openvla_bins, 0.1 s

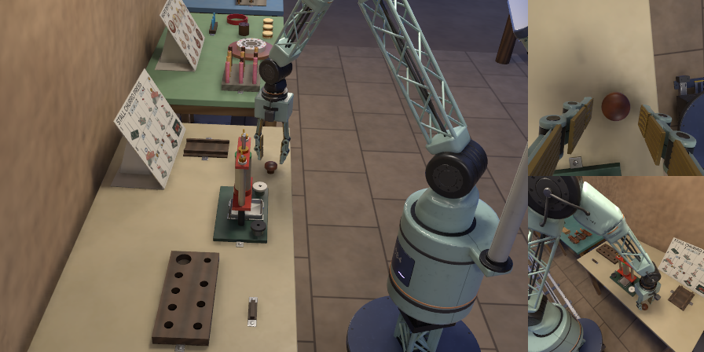R 27 -78 2053, -3 82 57, 96 19 -21, 70. Base. Camera 1185, 4 -82 -57

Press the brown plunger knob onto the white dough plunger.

128 134 132 128 128 128 101 128 128 128
